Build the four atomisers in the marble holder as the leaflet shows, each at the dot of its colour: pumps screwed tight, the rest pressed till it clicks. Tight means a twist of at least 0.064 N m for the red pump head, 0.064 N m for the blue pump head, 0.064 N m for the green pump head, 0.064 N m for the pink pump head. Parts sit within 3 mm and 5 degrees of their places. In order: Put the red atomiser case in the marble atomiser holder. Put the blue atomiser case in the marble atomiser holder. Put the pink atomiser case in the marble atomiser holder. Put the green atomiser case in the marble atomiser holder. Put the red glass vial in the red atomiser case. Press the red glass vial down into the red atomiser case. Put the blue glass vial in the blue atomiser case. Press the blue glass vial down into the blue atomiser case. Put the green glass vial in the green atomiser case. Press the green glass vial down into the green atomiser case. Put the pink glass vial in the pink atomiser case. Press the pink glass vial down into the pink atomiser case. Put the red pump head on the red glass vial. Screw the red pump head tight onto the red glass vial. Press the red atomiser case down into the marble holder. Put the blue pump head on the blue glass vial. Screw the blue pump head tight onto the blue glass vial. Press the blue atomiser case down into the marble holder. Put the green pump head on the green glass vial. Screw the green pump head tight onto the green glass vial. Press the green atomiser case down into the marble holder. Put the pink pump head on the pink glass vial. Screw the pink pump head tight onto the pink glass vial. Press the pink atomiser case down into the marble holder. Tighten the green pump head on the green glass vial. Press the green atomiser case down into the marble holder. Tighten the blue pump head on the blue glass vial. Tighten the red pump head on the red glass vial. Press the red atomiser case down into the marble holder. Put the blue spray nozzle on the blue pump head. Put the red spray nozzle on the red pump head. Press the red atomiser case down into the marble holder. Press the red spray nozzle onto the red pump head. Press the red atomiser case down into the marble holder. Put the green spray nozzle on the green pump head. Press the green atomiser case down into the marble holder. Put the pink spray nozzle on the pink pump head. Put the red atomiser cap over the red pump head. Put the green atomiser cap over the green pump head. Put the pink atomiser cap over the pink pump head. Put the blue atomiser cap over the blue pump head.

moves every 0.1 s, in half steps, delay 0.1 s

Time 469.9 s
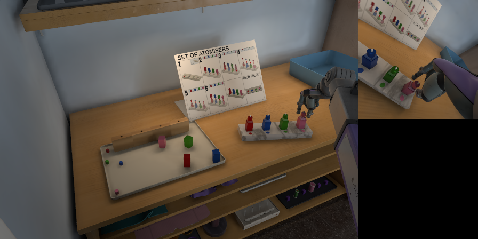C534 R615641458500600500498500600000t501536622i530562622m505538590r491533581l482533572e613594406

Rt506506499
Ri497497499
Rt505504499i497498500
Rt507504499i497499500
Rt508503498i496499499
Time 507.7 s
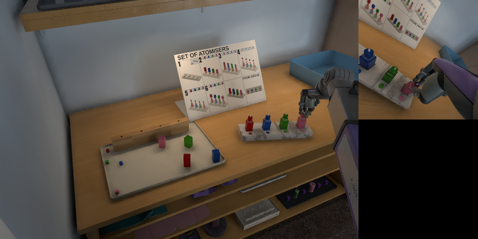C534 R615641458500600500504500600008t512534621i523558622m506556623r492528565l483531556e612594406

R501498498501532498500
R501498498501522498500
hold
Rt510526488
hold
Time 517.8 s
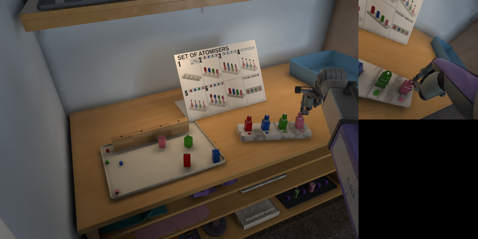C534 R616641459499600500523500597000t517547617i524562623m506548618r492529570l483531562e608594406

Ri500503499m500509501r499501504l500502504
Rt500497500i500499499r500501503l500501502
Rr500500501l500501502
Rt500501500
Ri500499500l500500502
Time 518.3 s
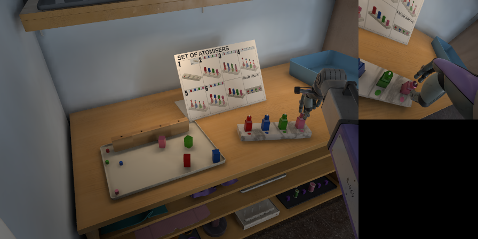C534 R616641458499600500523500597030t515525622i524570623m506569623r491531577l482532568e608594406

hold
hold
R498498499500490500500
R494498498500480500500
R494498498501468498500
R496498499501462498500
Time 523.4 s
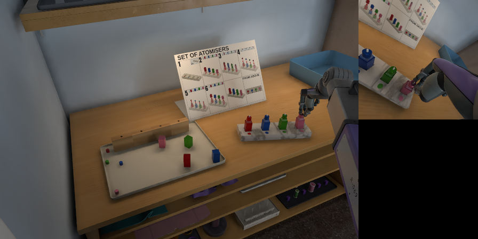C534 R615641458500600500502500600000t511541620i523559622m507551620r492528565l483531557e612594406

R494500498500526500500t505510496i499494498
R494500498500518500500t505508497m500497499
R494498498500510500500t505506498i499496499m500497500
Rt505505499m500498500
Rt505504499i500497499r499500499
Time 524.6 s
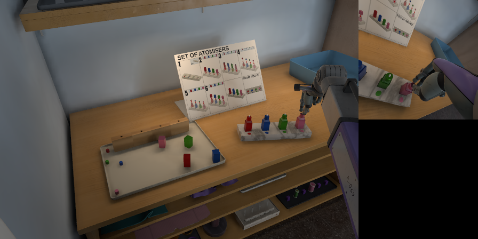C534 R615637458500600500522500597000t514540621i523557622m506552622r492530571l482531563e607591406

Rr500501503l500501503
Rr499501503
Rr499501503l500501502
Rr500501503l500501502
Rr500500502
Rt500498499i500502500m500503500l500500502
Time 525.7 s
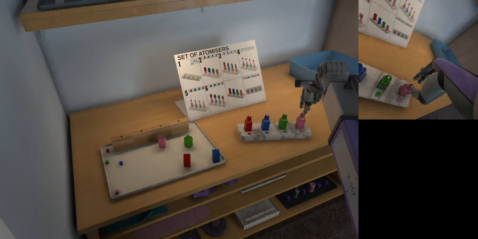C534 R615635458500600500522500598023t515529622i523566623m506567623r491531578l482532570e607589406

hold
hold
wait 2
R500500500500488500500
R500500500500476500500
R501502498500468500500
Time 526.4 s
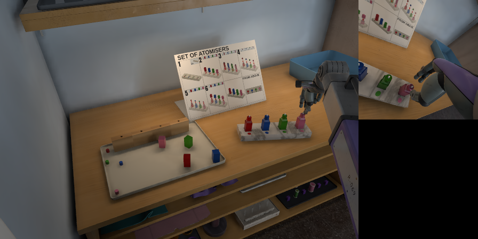C534 R614635458500600500520500598028t514526622i524569623m506569623r491531578l482532570e607589406

R499502498500464500500
R499502498500462500500
R501502498500462500500
R500502500500462500500
R501504498500464500500
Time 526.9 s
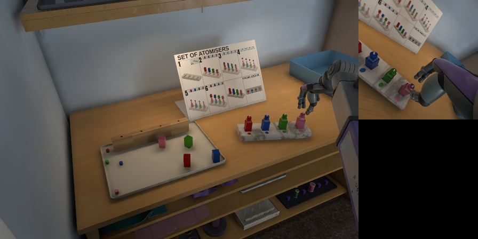C534 R614635458500600500490500600028t514526622i524569623m506569623r491531578l482532570e614589407

R501504498499468502500
R499506498499474502500
R500512500499482502500
R500520500500490500500
R500520500
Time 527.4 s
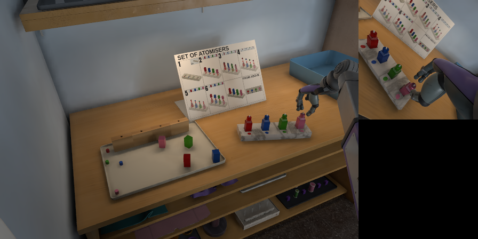C534 R615638458500600500465500594028t514526622i524569623m506569623r491531578l482532570e620591409

R499518498
hold
hold
R500498500
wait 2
Rt501504500i500495500m500497500
Rt501505500i500493500m500495500
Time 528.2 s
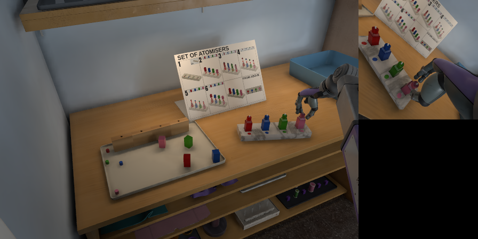C534 R615641458500600500465500594028t514526622i524569623m506569623r491531578l482532570e620594410

Rt500505500i500493499
Rt500504500i500493499m500495500
Rt500504500m500495500
Rt500504500i500498500m500495500
Rt500499500i500503501m500495500
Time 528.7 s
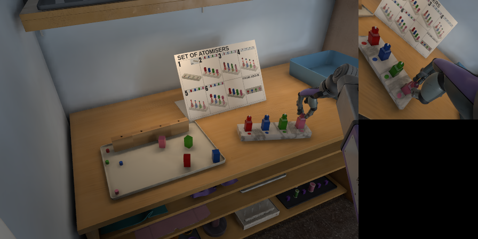C534 R615641458500600500465500594015t515531622i524561622m506563623r491531578l482532570e620594410

Rt501507497i499497499m500497498r500500499l501500500
Rt501514495i499493498m500495497r500499496l501499496
Rl502499496
Rt501514495i499493498m500494497r500499496
Rt502516494i498491498m500492497r500499496l502500496
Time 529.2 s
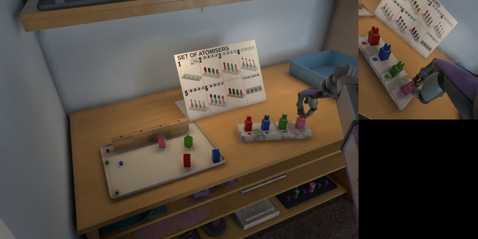C534 R615641458500600500465500594010t515534621i524560622m506559622r491531575l482532567e620594410

Rt502517493m499491496r500499496l501499496
Ri498490497r500499496
Rt502517493r500499496l500499496
Rr500499496
R501498498500502500500
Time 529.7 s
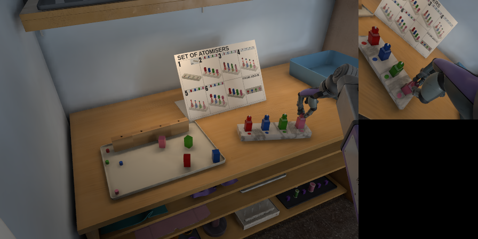C534 R615641458500600500465500594009t515535621i524559622m505559622r492529571l483530561e620594410

R500498500502508501500t502518493r500499496l501501498
R498498499502516501500t502519492i498490497m500491496r500500496l501501498
R498498499500524500500r500500496
R499498498500532500500t502520492i498489497l500500499
R499498498500536500500t503520491m500490495r500500497
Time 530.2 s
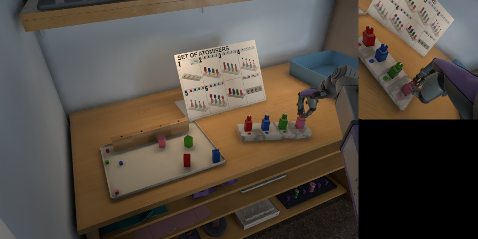C534 R615641458500600500473500596009t515535621i524559622m505559622r492528566l484531557e618594408

R499498498501540498500m500489495
R500498500501542498500r500501498
R500498500500540500500t505521491
R498498499500534500500t506519492i498491497m500491495
R501498498500528500500t507517493m501492496
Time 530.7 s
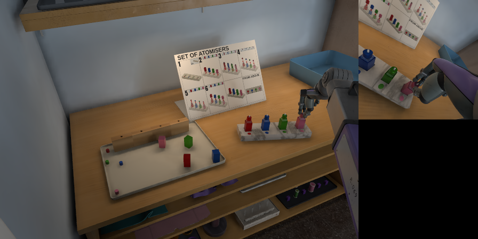C534 R615641458500600500503500600008t512535621i524558622m505558622r492529564l483531556e611594406

R501498498501524498500
R500498500501516498500t508519492i498490497m500490495
R498498499t509522490i497488496m499488494
Rt509524489i497487496m499487494
Rt510524489
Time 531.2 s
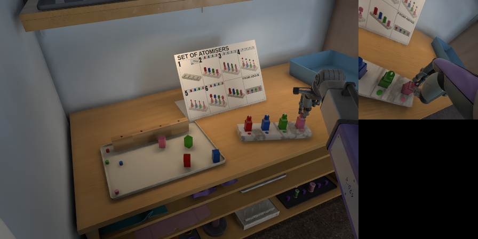C534 R614641458500600500522500597008t511536621i524558622m506559622r492529564l483531556e607594405

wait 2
R501498498500500500500
Rt511525488
Rt506513495i498494498m499494497
Rt499500500i499500500m500501500r500499500
Rt500499500i500501500r500499500
Rr500500499
Rt501500500m500500499r500501500
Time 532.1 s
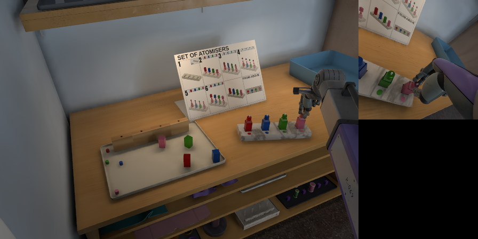C534 R615641458500600500522500598011t510534621i524560622m506560622r492528565l483531556e607594405

Rt501499500i500501500m500501500
Rt501496500i500504501m500505500l500500501
Rt503491500i500511501m500509501r500500503l500500502
Rt503489500i499512500m500512500r499500503l500500508
Ri499510500m500510501r499501509l500499508
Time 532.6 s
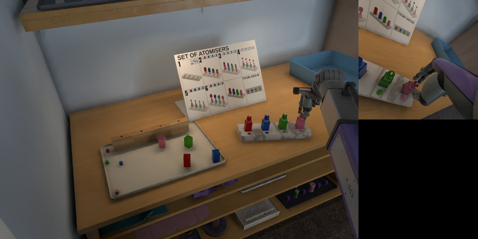C534 R615641458500600500522500597025t513528621i525567624m507567623r492529566l483531558e607594405

Rm500505500l499501509
Ri500502499r500502506
Rt501499501r500501503l500502505
Rr500501503
R500502500500494500500
R500504500500486500500l500501502
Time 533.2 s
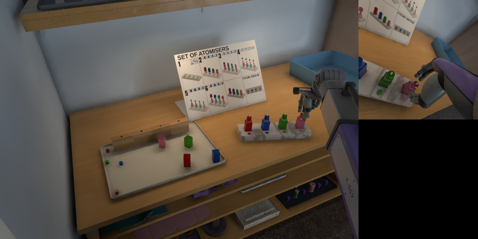C534 R615641458500600500522500597038t515521622i524575623m507574623r492531577l482532569e607594405

R500512500500476500500
R498520499500470500500
R498526499500472500500
R498528501499480502500
R500524500499488502500
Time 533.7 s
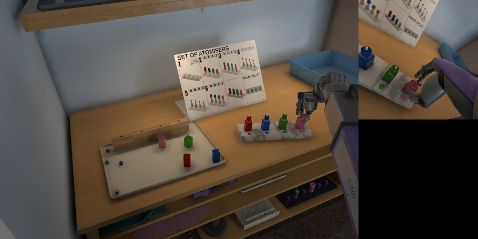C534 R614644458500600500506500600038t515521622i524575623m507574623r492531578l482533570e611597406

hold
hold
hold
Rt500502500i500499500m500499500
Rt500506500i500495500m500495500
hold
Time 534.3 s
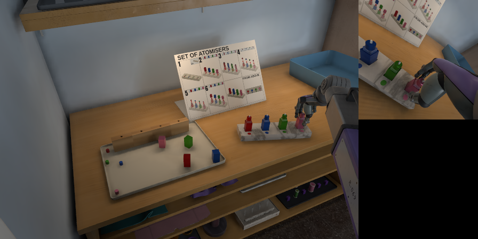C534 R614648458499600500499500600037t515522622i524574623m507573623r492531578l482533570e612600406

Rt500505500i500496500m500495500
Rt500505500i500496500m500495500
Rt500505500i500496500m500495500
Rt500505500i500496500m500495500
Rt500500499i500495500m499500500
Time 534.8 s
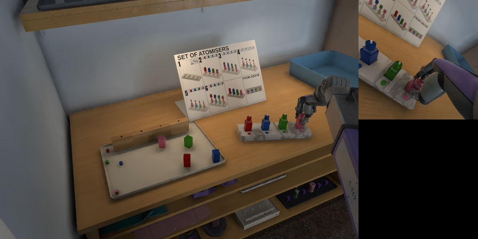C534 R614648458499600500499500600022t515529622i524567623m507566623r492531578l482533570e612600406

Ri500495500m500501500
Rt500507498i500498500m500497499
Rt502518495i499495499m500492498r500499496l501499498
Rt503526491i498491498m499488496l501499496
Rt503525490i498488497m499487495r500499496l502499496
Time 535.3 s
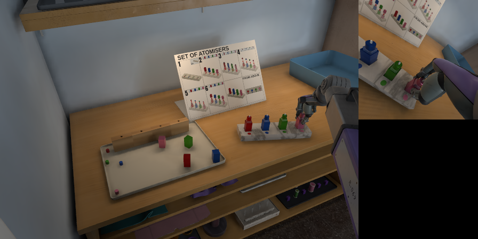C534 R614648458499600500499500600020t515531622i524565623m506565623r492531577l482532569e612600406

Ri498487496m499485494r500499496l502500496
Rr500499496l502500496
Rr500499496l501499496
Rm500486494r500499496l500499496
Rr500499496l500499496
R498498499502498499500r500499496
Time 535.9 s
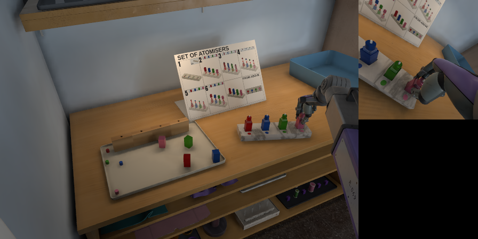C534 R614648458500600500499500600019t515531622i523565623m506565623r492529571l483531562e612600406

R497494497506496495500r500499496l501500497
R495494496506496493500r500500496
R497494497
hold
Rr500500497l500501500
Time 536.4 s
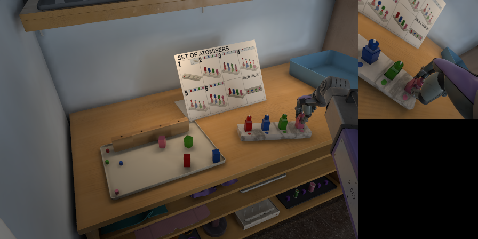C534 R614647458503600503497497600019t515531622i524565623m507564623r492528566l484530557e611600405

hold
hold
R499500498
R499502498
R501504498
R500504500
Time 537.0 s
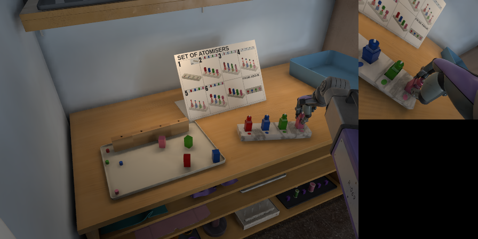C534 R614648458503600503497497600019t515531622i524565623m507564623r492528564l483531556e611600404

R500504500
R498506499
R498508499
R498510499
R498512499
R500514500
R500516500
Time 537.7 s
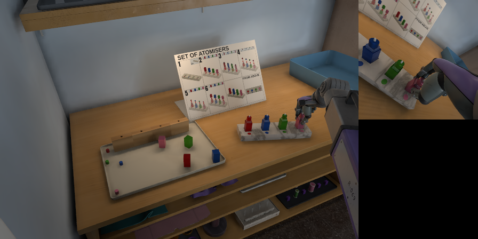C534 R614648458503600503497497600018t515531622i524565623m507564623r492528564l483531556e611601405

R500518500
R498518499
R498500499
hold
hold
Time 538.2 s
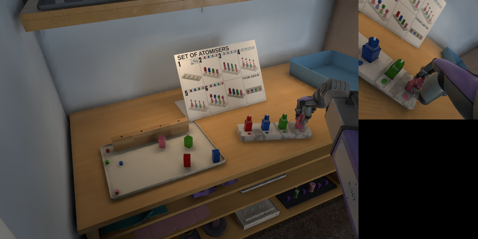C534 R614649458503600503497497600018t515531621i523565623m507565623r492528564l483531556e611601405

hold
hold
hold
R500498500
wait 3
R498500499t502523491i499489497m499488495
Rt501510497i499495499m499495498r500500499
Rt500499500i500501500m500501500r500500499l500500499
Rr499500500l500500499
Ri500501500r499500500l500500501
Rt500499500m500501500r500500501l500500501
Rt500499500i500502500m500502500r501500500
